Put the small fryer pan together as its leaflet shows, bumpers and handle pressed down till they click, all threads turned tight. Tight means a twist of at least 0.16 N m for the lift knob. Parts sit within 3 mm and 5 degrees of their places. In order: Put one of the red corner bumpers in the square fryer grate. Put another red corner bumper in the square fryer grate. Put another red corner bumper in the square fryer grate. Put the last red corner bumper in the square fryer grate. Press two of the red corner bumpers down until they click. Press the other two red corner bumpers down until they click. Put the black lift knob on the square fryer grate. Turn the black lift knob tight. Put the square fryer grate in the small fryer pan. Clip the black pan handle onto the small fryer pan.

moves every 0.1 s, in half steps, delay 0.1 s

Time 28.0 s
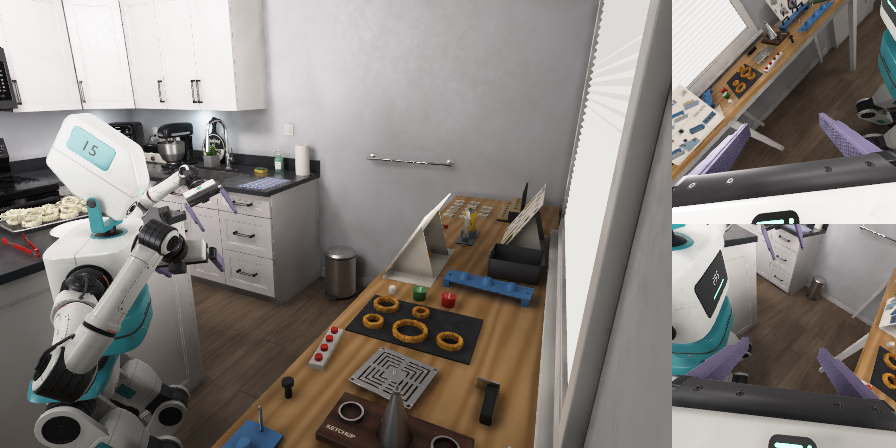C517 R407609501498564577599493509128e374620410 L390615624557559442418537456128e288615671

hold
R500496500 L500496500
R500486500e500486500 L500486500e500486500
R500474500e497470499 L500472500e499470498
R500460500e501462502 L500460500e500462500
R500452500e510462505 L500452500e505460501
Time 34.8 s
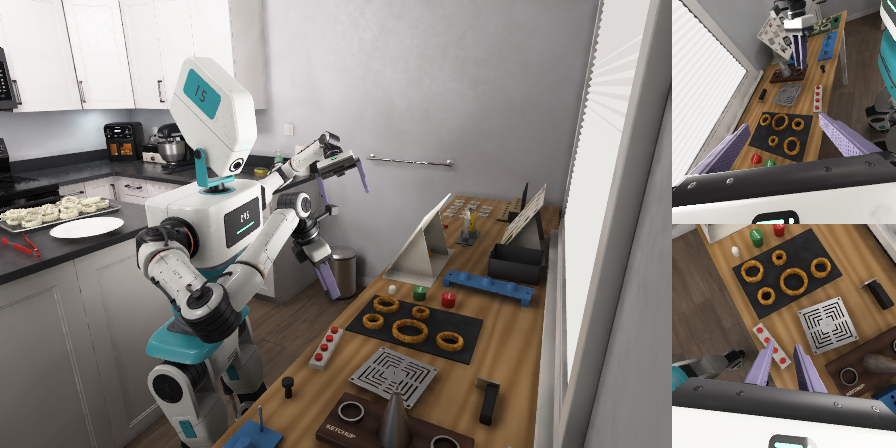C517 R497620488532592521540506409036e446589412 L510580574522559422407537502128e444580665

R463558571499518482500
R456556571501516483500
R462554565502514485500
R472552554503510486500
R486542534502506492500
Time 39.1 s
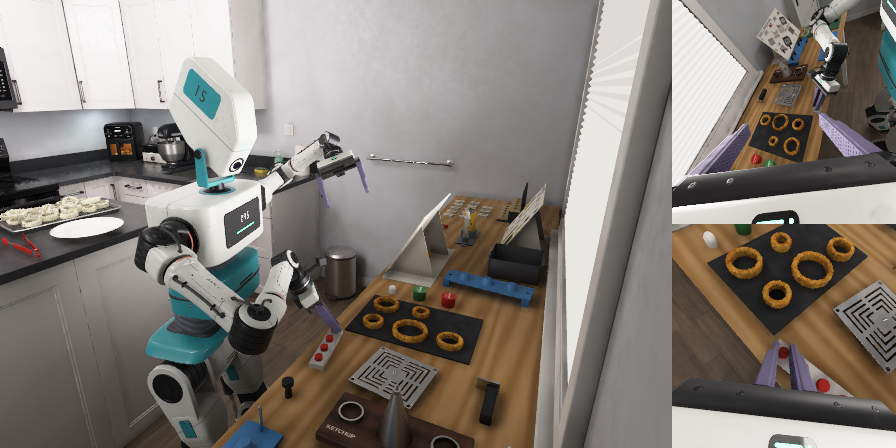C517 R501663514553584511521500402019e457610432 L510580574522559422407537502128e444580665

R504452479500504500500
R509460453500508500500
R514476426500512500500
R519488407500516500500
R520496397500518500500
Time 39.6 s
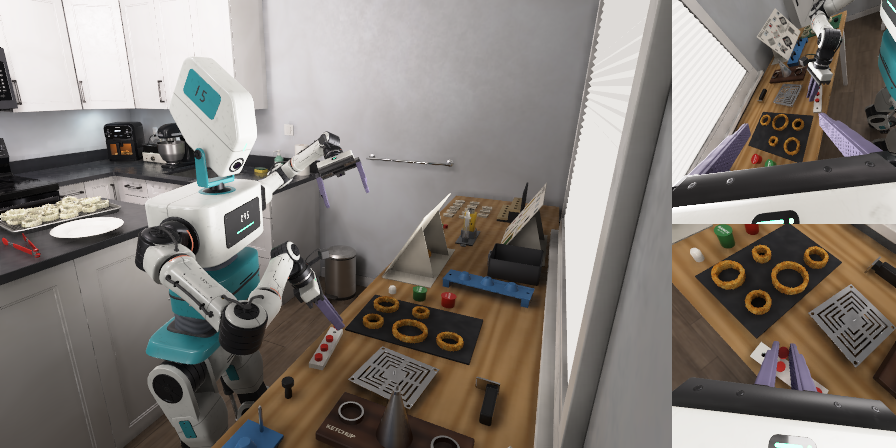C517 R504654502554584507514500401019e454605425 L510580574522559422407537502128e444580665

R520500397500518500500e443480441
R520500397500518500500
R519498395500518500500
R518502398498518501500
R517512415498516501500
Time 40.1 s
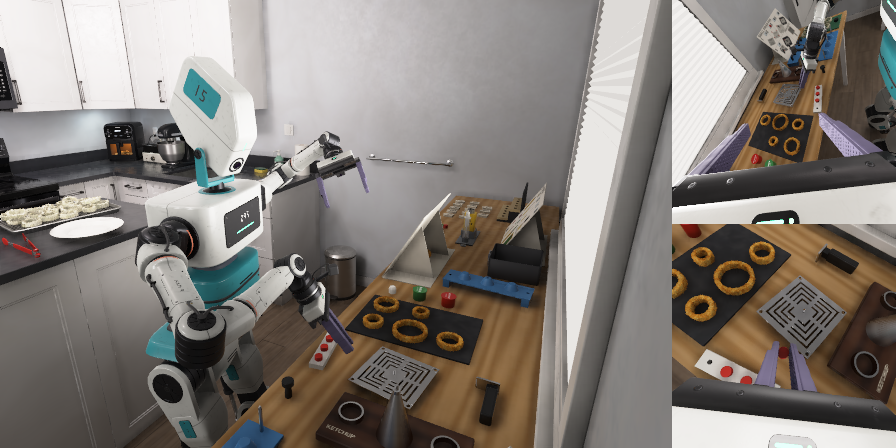C517 R509654473554584499497500400019e438601409 L510580574522559422407537502128e444580665

R513520436499512498500
R508522463499506498500
R502520485
R500512496
hold
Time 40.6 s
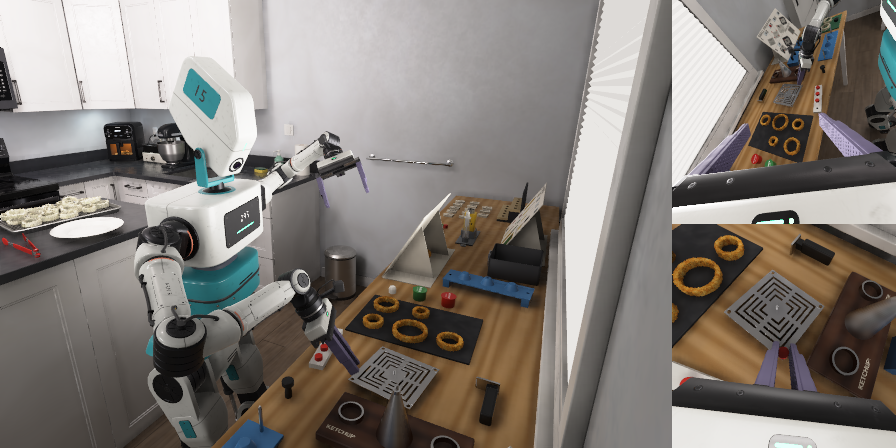C517 R512658461554584494490500401019e431601405 L510580574522559422407537502128e444580665

hold
R501504502
R503508501
R501516502
R501522502
R501522502
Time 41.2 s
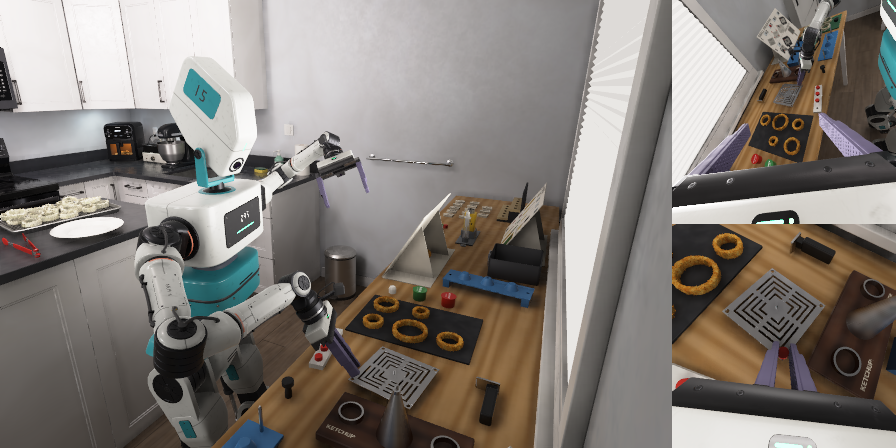C517 R512661461554584494490500401019e431602405 L510580574522559422407537502128e444580665

R500514500500500500517
R500506500
hold
hold
hold
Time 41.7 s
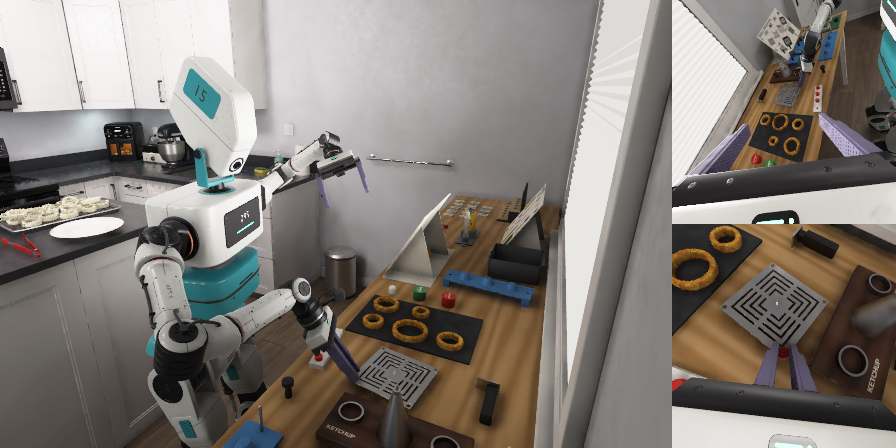C517 R512664461554584494490500401019e430604406 L510580574522559422407537502128e444580665

hold
R500498500
R498490501
R498480501
R499466510500498500500e508480498
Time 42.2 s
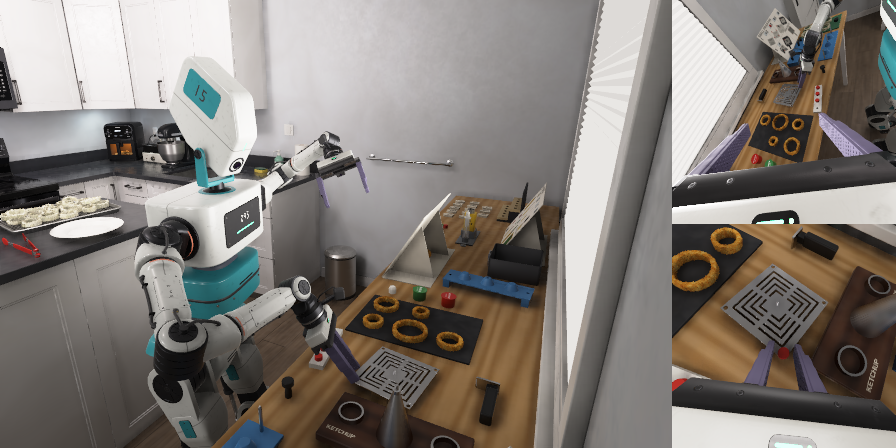C517 R512662462554584494490500401036e431604406 L510580574522559422407537502128e444580665

R500456523500494500500
R505462551501484502500
R511476573501476502500
R508488584500472500500
R497494588500470500500
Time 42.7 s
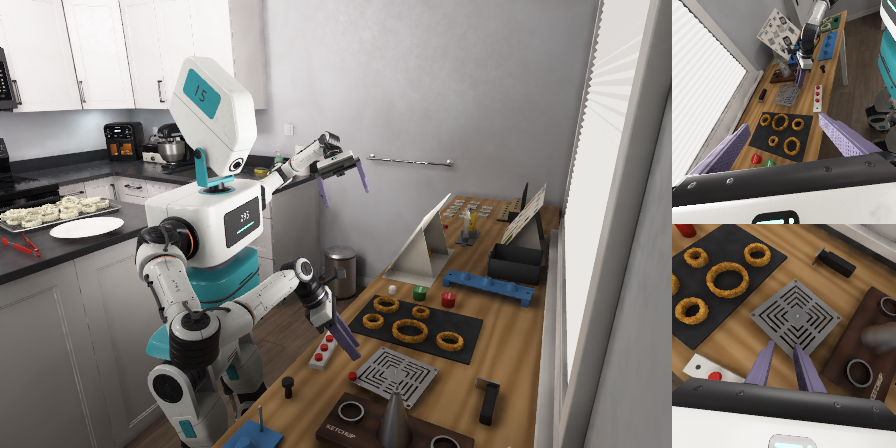C517 R513654474554584502504500400036e437600408 L510580574522559422407537502128e444580665

R479494585501468502500e531496521
R464494580501468502500
R449494570501468502500
R437496561501468502500
R437504550500472500500
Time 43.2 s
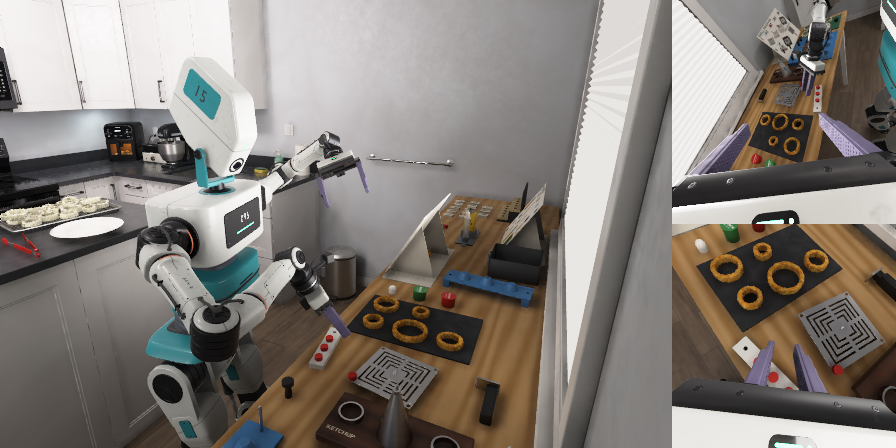C517 R504652495550585518533500405036e444600413 L510580574522559422407537502128e444580664

R445512537500478500500
R468516524501488502500
R488518512501494502500
hold
hold
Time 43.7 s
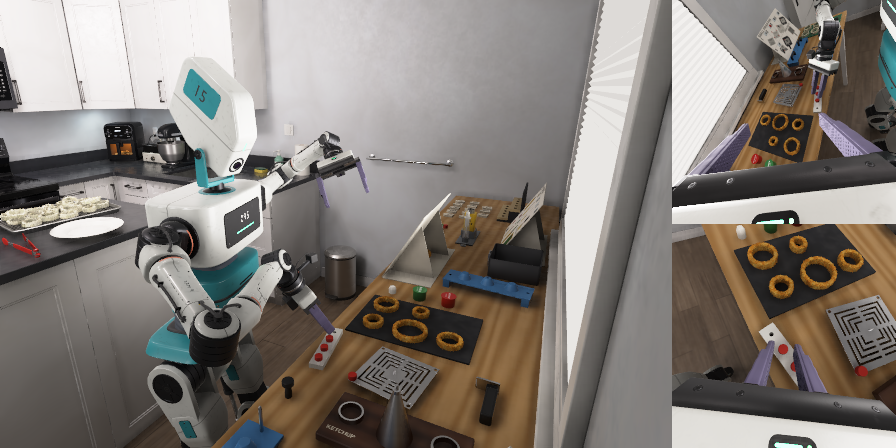C517 R494656503547585525546500411036e444603414 L510580574522559422407537502128e444580664

R500500500
R500500500
R500502500
R503510501
R508522502
R512532504e503508505
R513538506
